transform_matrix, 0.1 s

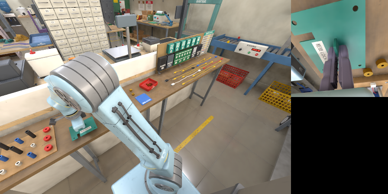R 477 220 36, 1 -1 -100, 100 2 1, 3. Base. Camera 7 136 541, 60 -44 -67, -59 -81 0
matrix: -0.017 1.000 0.005 0.477 1.000 0.017 -0.005 0.220 -0.006 0.005 -1.000 0.036; gripper: 0.003
base: 0.000 0.000 0.000

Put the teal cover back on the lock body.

matrix: -0.018 1.000 0.004 0.484 1.000 0.018 -0.003 0.189 -0.003 0.004 -1.000 0.073; gripper: 0.000
